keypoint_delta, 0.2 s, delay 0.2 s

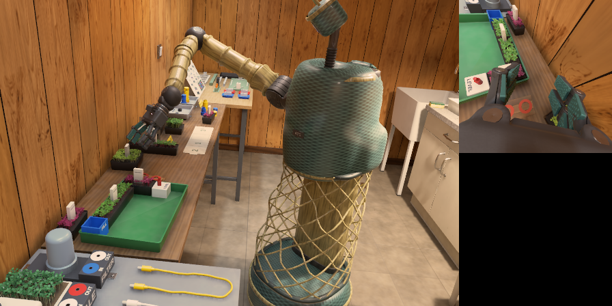R -333 573 1412, -50 68 -54, -73 0 68, 68. Base. Camera 1575, 2 39 92, 100 -6 0

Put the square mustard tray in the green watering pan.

R504501523447501527489501560
